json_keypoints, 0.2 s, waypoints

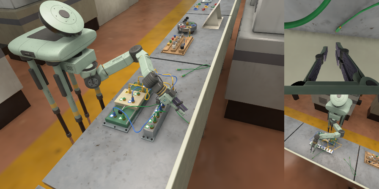R 892 -63 130, 75 -1 -67, -6 100 -8, 24. Base. Camera 1083 -825 893, -39 67 -63, 90 43 -9
{"arm": {"points": [801.9, -61.7, 210.0, 892.8, -85.1, 131.9, 890.3, -41.4, 128.4]}, "base": [0.0, 0.0, 0.000]}

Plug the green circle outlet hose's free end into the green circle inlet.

{"arm": {"points": [818.6, -56.6, 201.0, 906.7, -81.5, 120.3, 909.6, -37.7, 122.0]}}
